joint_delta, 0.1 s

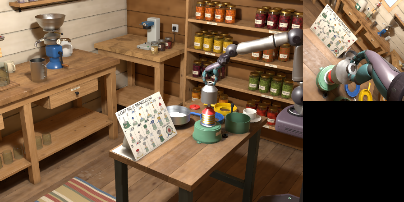R joints -34 14 -14 94 -1 36 6, 549 206 370, 0 0 -100, 96 28 0, 34, tips 14 23 124, 25 71 125, 6 72 125, -10 43 56, -22 41 51. Torso joints 685. Base. Camera -487 2166 1178, 56 -73 -39, -80 -60 0

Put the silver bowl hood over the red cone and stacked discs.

R498510501528498463505485t502527492i498487497m500487496r500500500l501499501 B500500500
